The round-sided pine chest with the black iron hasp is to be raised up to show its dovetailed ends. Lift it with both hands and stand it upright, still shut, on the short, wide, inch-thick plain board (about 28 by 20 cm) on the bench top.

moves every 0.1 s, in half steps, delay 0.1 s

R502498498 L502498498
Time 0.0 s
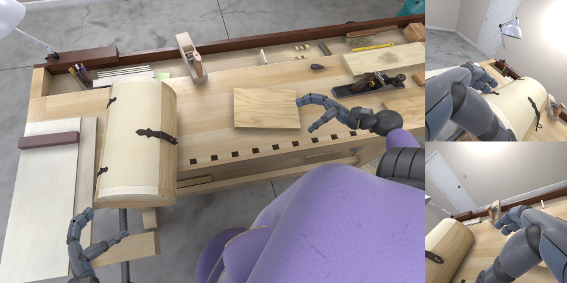C565 R577661348411543483488513598083t517489604i526592607m507592607e641647262 L444650269544544578589489456082t517511604i526408607m507408607e477662164

R502502498 L502502498
R502510498e500510500 L502510498e500512500
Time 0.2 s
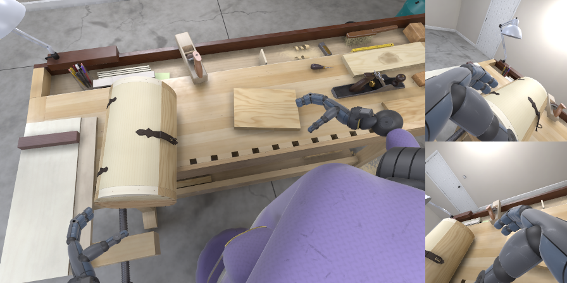C565 R577662348411543483488513598083t517489604i526592607m507592607e641647262 L444650269544544578589489456082t517511604i526408607m507408607e477662164

R500520498e500524500 L500520498e500524502
R500530498e502534500 L500532498e500536502
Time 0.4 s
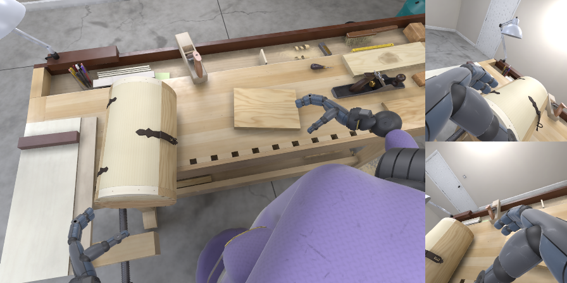C565 R577663348411543483488514598083t517489604i526592607m507592607e641648262 L444652269544544578589489456082t517511604i526408607m507408607e477663164

R500540498e500540500 L500540498e502542500
R502550498e498544500 L502550498e504546498
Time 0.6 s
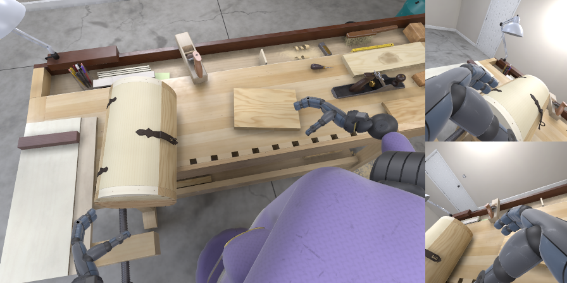C565 R577667348411543483488514598083t517489604i526592607m507592607e641651262 L444656269544544578589489456082t517511604i526408607m507408607e477667164

R502548498e496544500 L502548498e502544498
R500540498e498542500 L502542498e500542500
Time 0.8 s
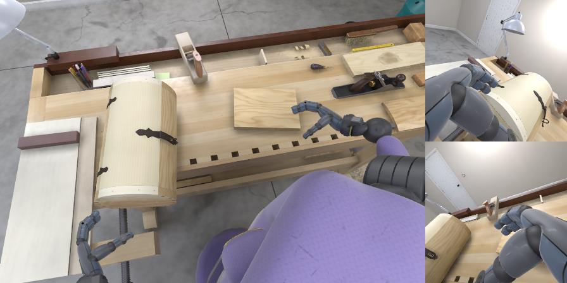C565 R577673348411543483488514598083t517489604i526592607m507592607e641656261 L444661269544544578589489456082t517511604i526408607m507408607e478672164

R500538498e500540500 L500538498e500542500
R502538498e500540500 L500538498e500542500
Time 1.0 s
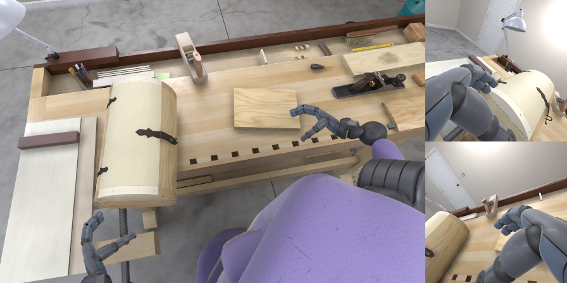C565 R577678348411543483488514598083t517489604i526592607m507592607e641661261 L444666269544544578589489456082t517511604i526408607m507408607e478677164

R502542498e500540500 L500540498e500542500
R500542498e498542500 L502542498e500542500
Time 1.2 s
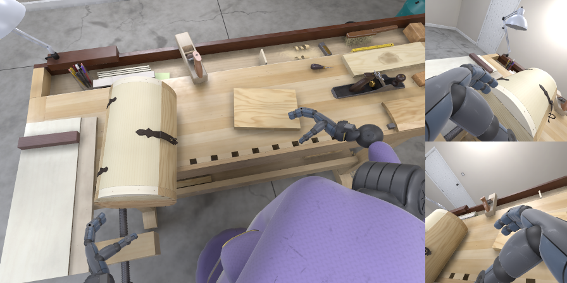C565 R577682348411543483488514598083t517489604i526592607m507592607e641665261 L444671269544544578589489456082t517511604i526408607m507408607e478681164

R500538498e500540500 L502536498e498542500
R502536498e500540500 L500538498e498542502
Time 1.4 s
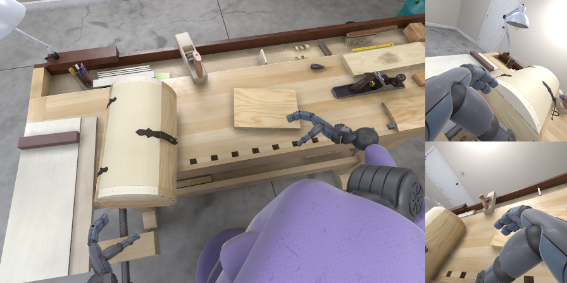C565 R577687348411543483488514598083t517489604i526592607m507592607e641670261 L444675269544544578589489456082t517511604i526408607m507408607e478686164

R502538498e500540500 L500540498e500544502
R500538498e498540500 L502538498e500542502
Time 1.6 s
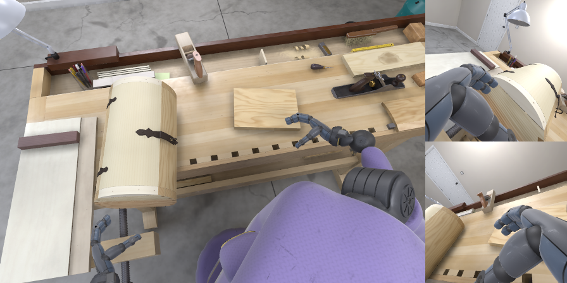C565 R577692348411543483488514598083t517489604i526592607m507592607e641674261 L444680269544544578589489456082t517511604i526408607m507408607e478690164

R500540498e498540500 L502538498e500542500
R502542498e498540500 L500540498e498542500
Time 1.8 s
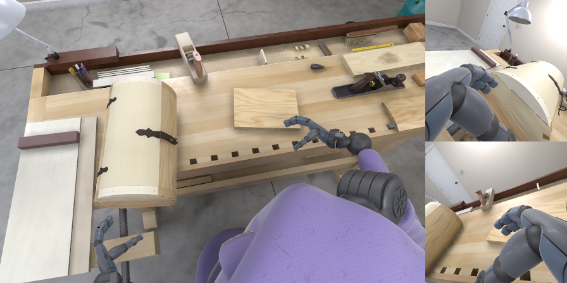C565 R577696348411543483488513598083t517489604i526592607m507592607e641679261 L444684269544544578589489456082t517511604i526408607m507408607e478695164

R502538500e498540500 L500538498e498542500
R502538500e498540500 L502538498e498542500
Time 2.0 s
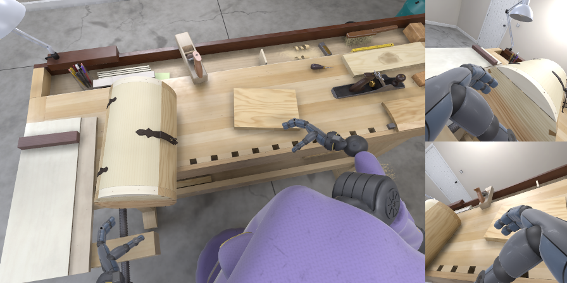C565 R577701348411543483488514598083t517489604i526592607m507592607e640683261 L444689269544544578589489456082t517511604i526408607m507408607e478700164

R500538498e498538500 L502538498e498542500
R500532498e500536500 L502532498e498542502
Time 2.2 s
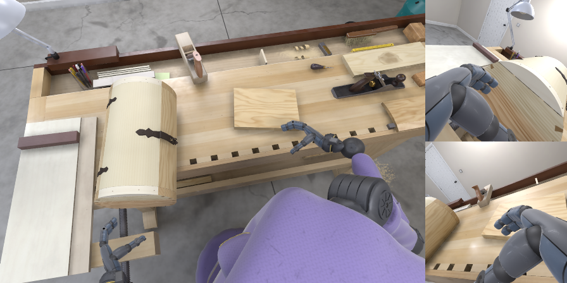C565 R577705348411543483488514598083t517489604i526592607m507592607e640687261 L444693269544544578589489456082t517511604i526408607m507408607e478704164

R502522498e502532500 L500522498e494538506
R502510498
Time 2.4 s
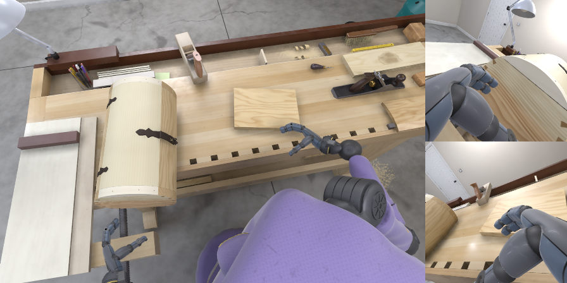C565 R577709348411543483488513598083t517489604i526592607m507592607e640691261 L444697269544544578589489456082t517511604i526408607m507408607e477709164

L502500498
hold
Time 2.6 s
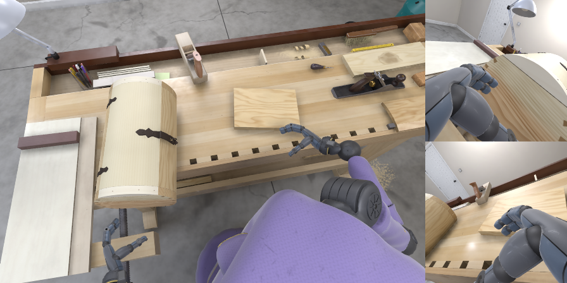C565 R577709348411543483488514598083t517489604i526592607m507592607e640694261 L444697269544544578589489456082t517511604i526408607m507408607e477712164

hold
hold
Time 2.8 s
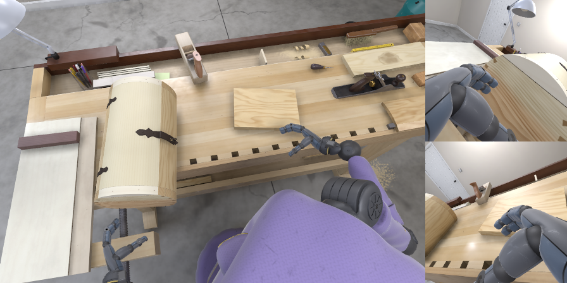C565 R577709348411543483488513598083t517489604i526592607m507592607e640693261 L444697269544544578589489456082t517511604i526408607m507408607e477711164

L500498500500500502500
R492500502502498500500 L500494500502498508500
R484504507504498498500 L500490500505498516500
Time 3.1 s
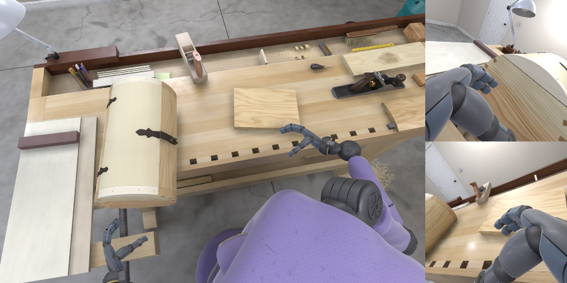C565 R577709348411543483488514598083t517489604i526592607m507592607e640693261 L444697269544544578589489456082t517511604i526408607m507408607e477711164

R472508515506496496500 L500488502509496528500
R461510523506496494500 L498484504511494538500
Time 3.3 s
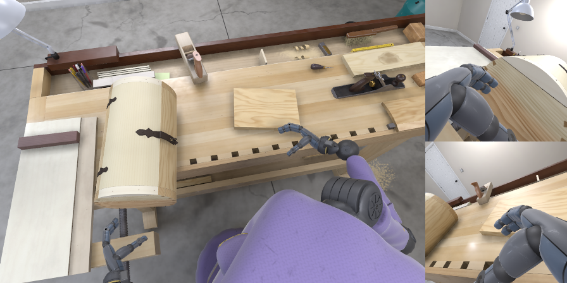C565 R575710349412544483487512598083t517489604i526592607m507592607e640694263 L444697269541545579590495457082t517511604i526408607m507408607e478712164

R451512528508494494500 L496480504511494544500
R443514532510492494500 L490480504511494546500
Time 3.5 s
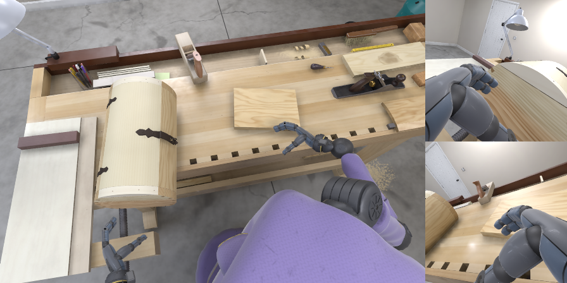C565 R571711351413546482485510598083t517489604i526592607m507592607e639696267 L443695270532548582591509459082t517511604i526408607m507408607e480713164

R433516538512492492500 L482482501511492548500
R423518546512490492500 L476486501510492550500
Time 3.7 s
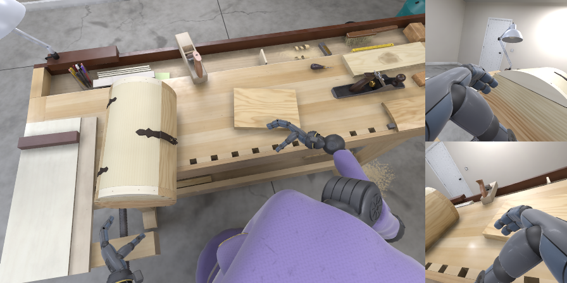C565 R565713355414548481483507598083t517489604i526592607m507592607e637699273 L442693270522549584588526461082t517511604i526408607m507408607e481713163

R414518551512488492500 L470490499509494546500
R406518557512488492500 L460494499507494540500
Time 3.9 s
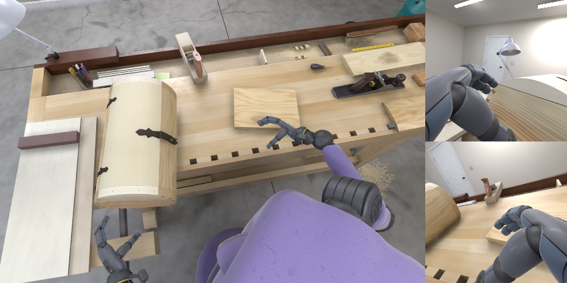C565 R556716360416551480479503598083t517489604i526592607m507592607e634702281 L439692271510549586583544465082t517511604i526408607m507408607e482714163

R402518561510488492500 L452500497501496530500
R400516563510488494500 L446506496497498520500
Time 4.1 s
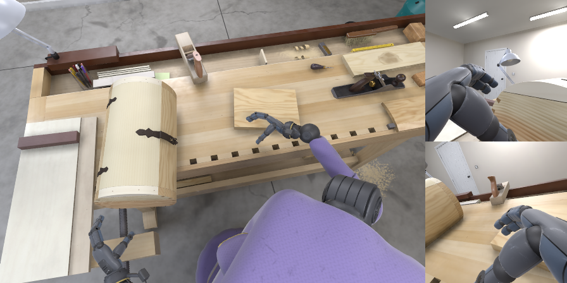C565 R546718366419554479474499597083t517489604i526592607m507592607e629705291 L434691271500548588576557468082t517511604i526408607m507408607e481713162

R402512559508488496500 L444514496494502506500
R402510559508488498500 L444522498490504494500
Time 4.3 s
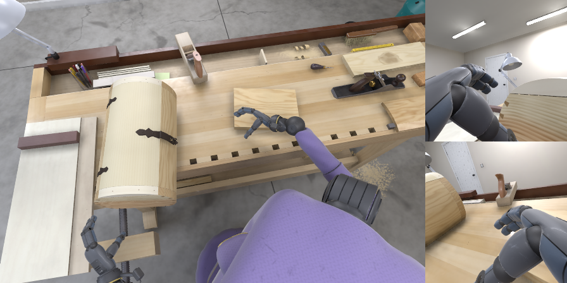C565 R535720373421557477470497595083t517489604i526592607m507592607e621707302 L428692270496549587571563468082t517511604i526408607m507408607e477711161

R400510559506488498500 L442528502487508482500
R400508557504488500500 L444536506483510471500
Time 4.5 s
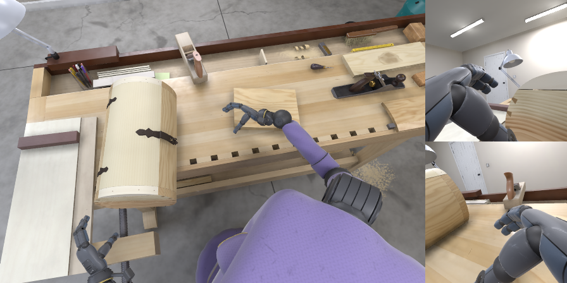C565 R524722380423558475465494594083t517489604i526592607m507592607e613707312 L422695270498552585571561465082t517511604i526408607m507408607e470707160

R404504551504490500500 L450540508481510465500
R411502545504492502500 L458542513481510463500
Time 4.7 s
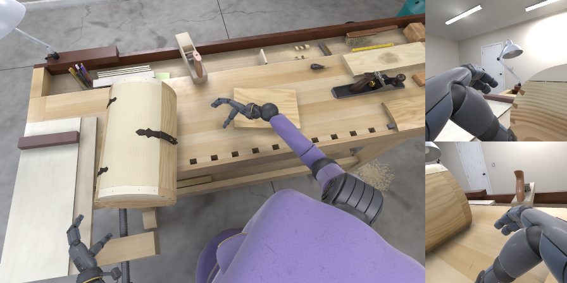C565 R513723386424559472461493592083t517489604i526592607m507592607e603707320 L416699271507557582576551459082t517511604i526408607m507408607e461700159

R419500537502494502500 L467540519483512463500
R425498534502494502500 L475542523483512461500
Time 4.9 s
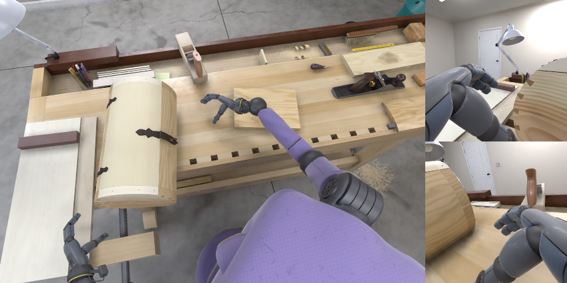C565 R503724391425559470458492590083t517489604i526592607m507592607e593705326 L411704273518561577580537453082t517511604i526408607m507408607e454693160

R423496532502494502500 L483546529483512459500
R423496528500496502500 L493548538485512460500
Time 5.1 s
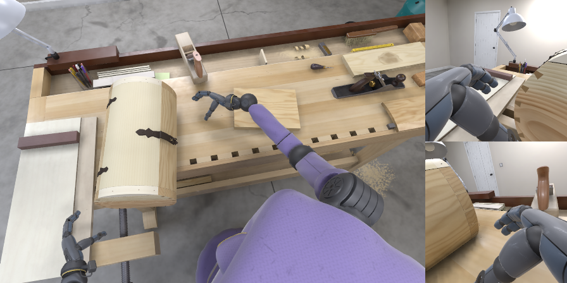C565 R495724395425558469456491589083t517489604i526592607m507592607e583703329 L408709275530562572582522447082t517511604i526408607m507408607e449688164

R433496520500498502500 L503544540487510466500
R448494514 L509536536489508472500
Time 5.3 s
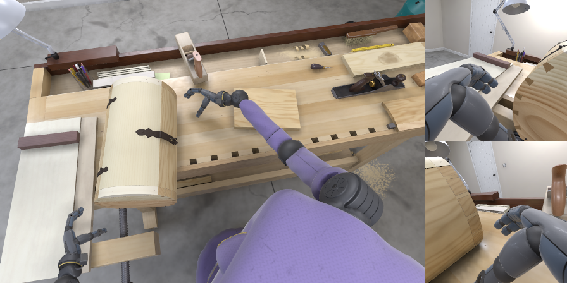C565 R486724398425557467454491588083t517489604i526592607m507592607e573699333 L407714279543561567582507442082t517511604i526408607m507408607e448687173

R460492509 L511528528493506478500
R468494505 L511522524495506484500
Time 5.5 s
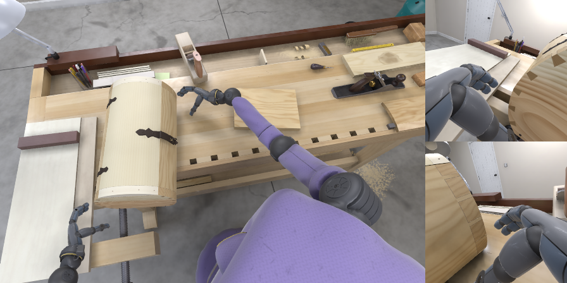C565 R480724400425557467454491588083t517489604i526592607m507592607e567695334 L408719283551558563580495440082t517511604i526408607m507408607e448687180

R476496503 L509516518
R484494500 L508510512498500498500
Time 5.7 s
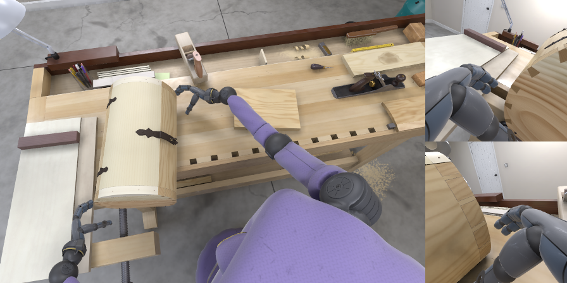C565 R476724401425557467454491588083t517489604i526592607m507592607e562693335 L409721286557556561578489438082t517511604i526408607m507408607e448687186

R492494498 L506504504
L504498500
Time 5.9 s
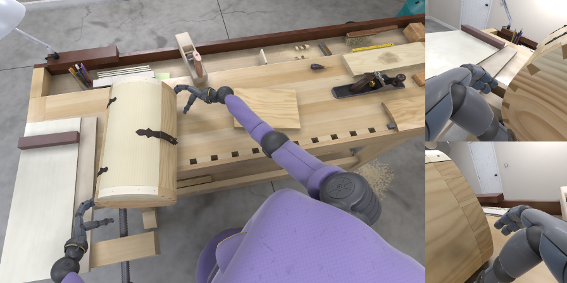C565 R474724401425557467454491588083t517489604i526592607m507592607e560691336 L410723288557555560577488438082t517511604i526408607m507408607e449687188

hold
hold
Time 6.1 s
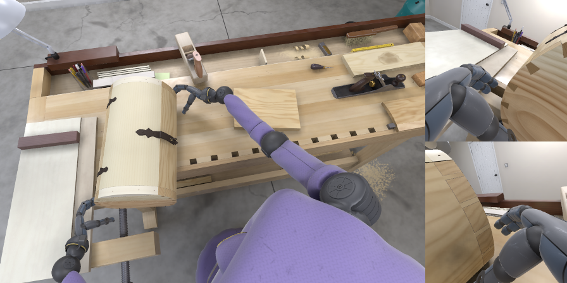C565 R473724401425557467454491588083t517489604i526592607m507592607e559691336 L410723288557555560578488438082t517511604i526408607m507408607e449687188

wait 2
R504494494 L504494496
R504492494
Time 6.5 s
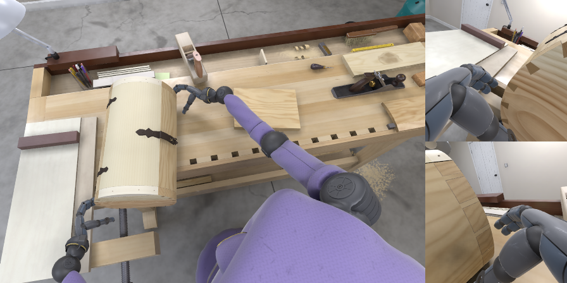C565 R473724401425557467454491588083t517489604i526592607m507592607e559691336 L410723288557555560578488438082t517511604i526408607m507408607e449687189

hold
hold
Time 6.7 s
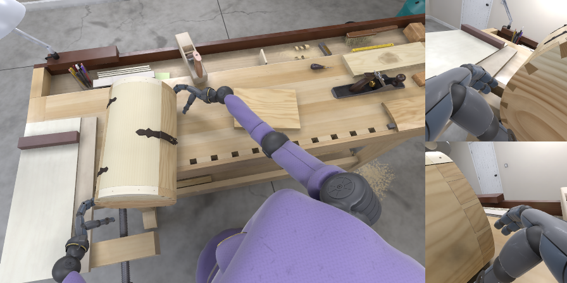C565 R474723401425557467454491588083t517489604i526592607m507592607e560692335 L410723288557556560578488438082t517511604i526408607m507408607e449687188

R502498496
R494498486 L510496508
R485498472 L523496525
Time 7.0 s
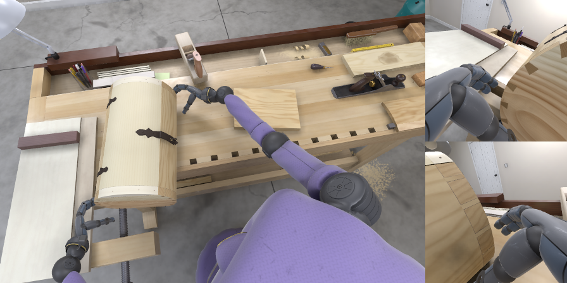C565 R474723401425557467454491588083t517489604i526592607m507592607e560692335 L410723288557556560578488438082t517511604i526408607m507408607e449687188

R479498463 L531498537
R477498461 L531498539
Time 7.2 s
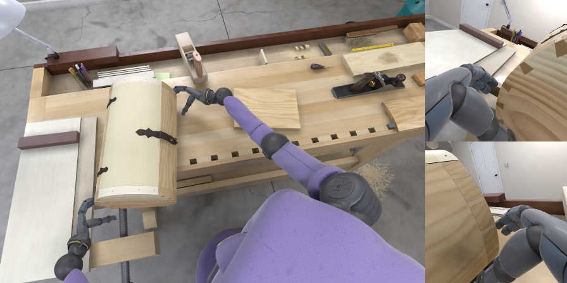C565 R472724398425557467454491588083t517489604i526592607m507592607e561693334 L412723291557556560578488438082t517511604i526408607m507408607e449687189

R479498465 L527498535
R483496469 L523496529
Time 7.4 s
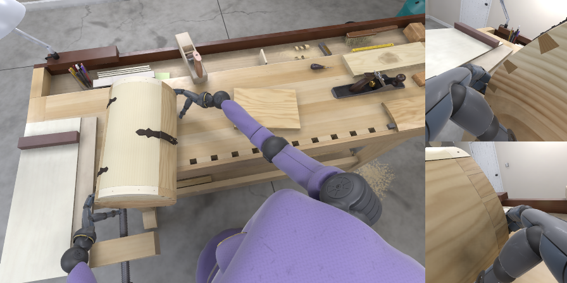C565 R470724395425557467454491588083t517489604i526592607m507592607e561695332 L415723295557556560578488438082t517511604i526408607m507408607e450687192

R485498470 L523496525500502500500
R485498468i500496501 L523496519
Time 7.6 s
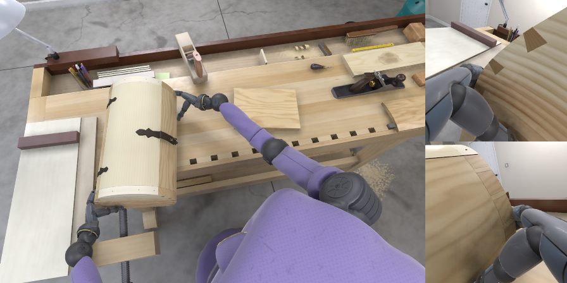C565 R468724393424557468455491589083t517489604i526595606m507595606e561697331 L417723298557556561578487439082t517511604i526406606m507406606e451687195

R485498466i500494502 L523496517i500504501
R483498465502494498500i500493502 L524494515t505494502
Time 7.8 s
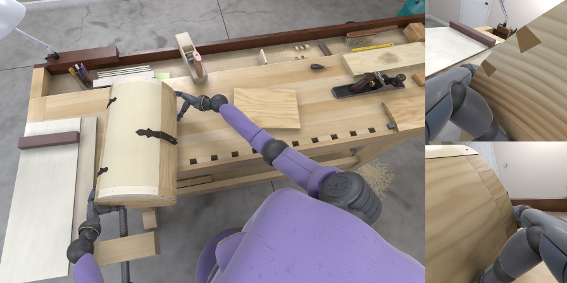C565 R468724393424557468456491590083t516489604i526597605m507597605e562697330 L417723300557556560578487439082t513516602i526405605m507405605e451687196

R481498465i500492502 L524494515t507491504i500506502
R481498465i500491502 L523494517t509488505
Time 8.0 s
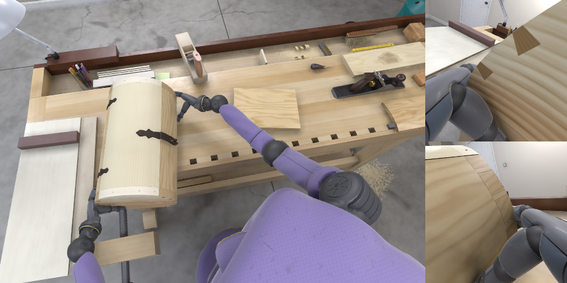C565 R468724392424556468456492590083t516489604i526597605m507597605e562698330 L418723300557556560578487439082t511519600i526405605m507405605e451687196

R479500465t502500500i500490503 Lt510487506i500507502
R479498463i500489503 L523494517t511484507i500508502
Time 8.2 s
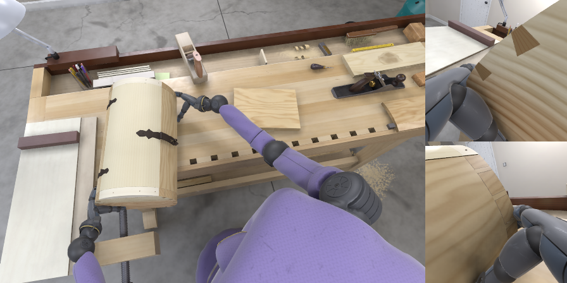C565 R468724392424556468457492590083t515489604i526597605m507597605e562698330 L418723301557557560578487439082t511520600i526404605m507404605e451687197

R477496463t503500500i500488503 L523490519t513481507i500509502
R477490463i500487504 L523484521t514479508
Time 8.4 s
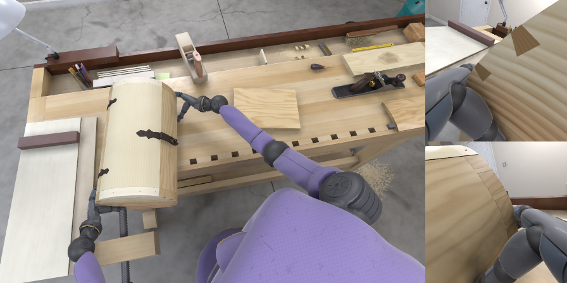C565 R468723392423556468457492590083t515488604i526597605m507596605e562698330 L418723301557557560578487439082t511521599i526404605m507404605e451687197

R475480463t504501501 L523474521t515477508i500510502
R477468463i500486504 L523460521t517475508i500511503
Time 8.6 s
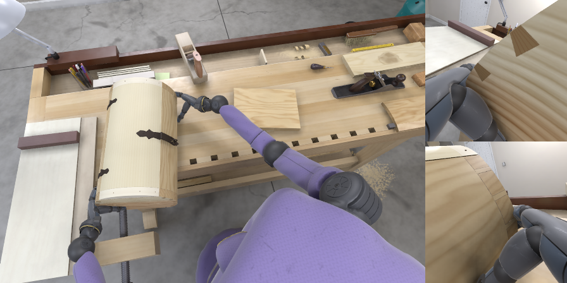C565 R468723391423556468457493590083t515488603i526596605m507596605e562698330 L418723301557557560578487439082t510520599i526404605m507404605e451687196

R477458465t504502501i500485504 L525446523t518474508i500512503
R481450469t505502501i500484504 L527432527t520473508i500514503
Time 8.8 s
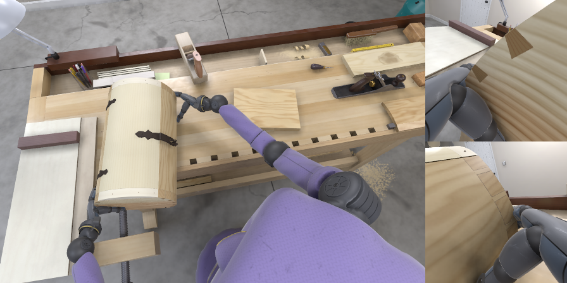C565 R467721391424556468457494590083t515488604i526597605m507597605e563699330 L418723300557557559578486439082t509519600i526403605m507403605e451686195

R483450469t505503501i500483504 L527430527t522472507i500515503
R483454467i500482504 L527434527t523472507i500516503
